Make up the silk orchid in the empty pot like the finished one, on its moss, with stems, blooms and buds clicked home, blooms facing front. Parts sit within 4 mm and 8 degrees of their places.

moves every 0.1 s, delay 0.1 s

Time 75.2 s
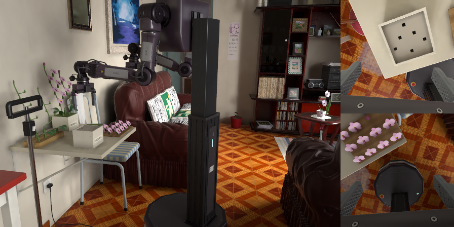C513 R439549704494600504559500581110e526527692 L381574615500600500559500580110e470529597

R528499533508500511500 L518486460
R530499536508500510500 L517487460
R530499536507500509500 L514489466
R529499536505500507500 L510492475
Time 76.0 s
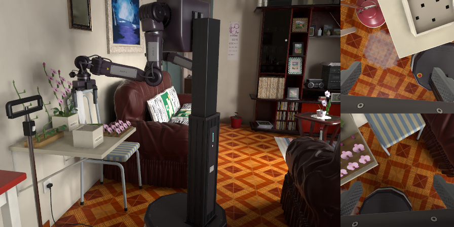C513 R463548734472594519559501581110e554528685 L389567594500600500560500580110e478529597

R511499510
hold
hold
hold
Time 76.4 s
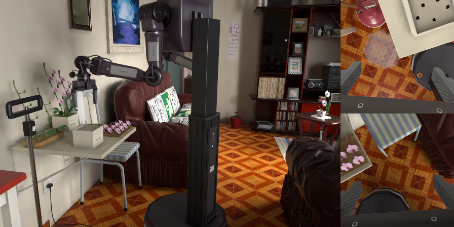C513 R466548737472594520559500581110e554528682 L389567594500600500560500580110e478529596

hold
hold
R502499499 L502499500
hold
L502499500
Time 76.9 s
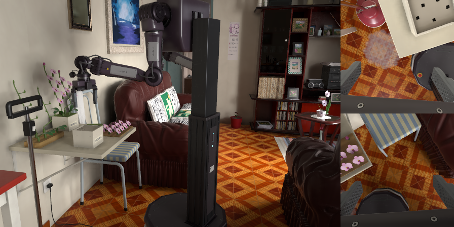C513 R466548736472594520559500581110e554528683 L389567594500600500560500580110e478529596

hold
hold
B501501501
B505505507
B512512518
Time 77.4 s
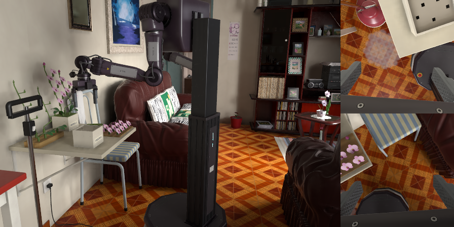C513 R465548736472594520558500581110e553528683 L389567593500600500559500581110e477529596

B519520531
B526528542
L496502497 B533535551
B538541558
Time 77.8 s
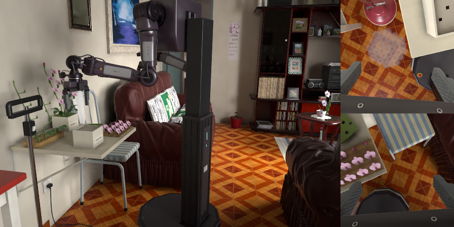C513 R436548725470594516548501588110e531528683 L379567574500600500549500587110e466529587

B540545564
B541547568
R503498498 B542548569
B542547569
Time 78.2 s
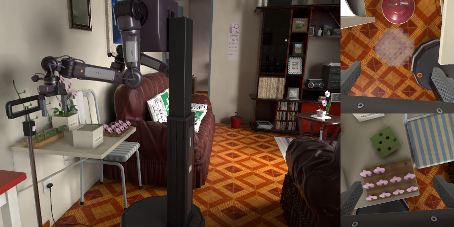C513 R392548698467594509529500596110e493528676 L366567539500600500530500596110e450529570

B541545566
B538542561
B533537553
B528530544
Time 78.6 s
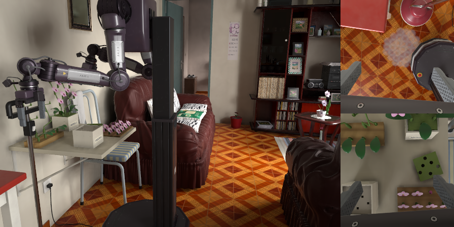C513 R357548665466594503510500599110e461528664 L362567504500600500511500599110e439529551

B522523534
B514515523
B506507511
hold
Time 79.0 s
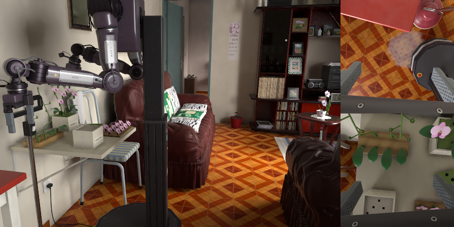C513 R345548651466594501503500600110e450528657 L363567490500600500503500600110e436529543

hold
hold
hold
hold
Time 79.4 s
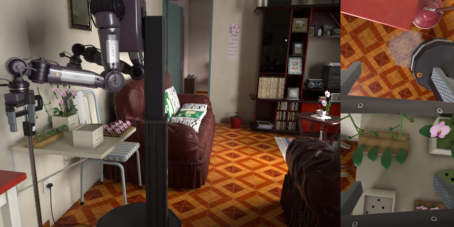C513 R346548652466594501503500600110e449528658 L363567492500600500504500600110e435529543

hold
hold
hold
hold
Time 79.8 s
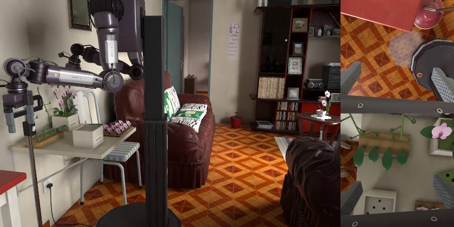C513 R346548651466594501503500600110e449528657 L363567491500600500504500600110e435529543

hold
R501503500 L500502500
R500508500e498509500 L500508500e499509499
R501512500e498515499 L501512500e499515499
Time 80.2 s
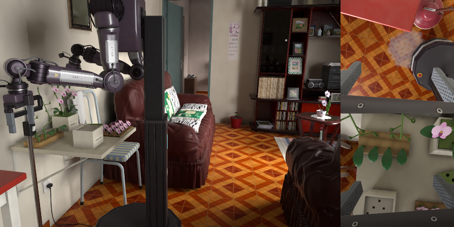C513 R346550651466594501503500600110e449530658 L363569491500600500504500600110e435531543

R501510501e498513499 L502510501e500513499
hold
hold
hold
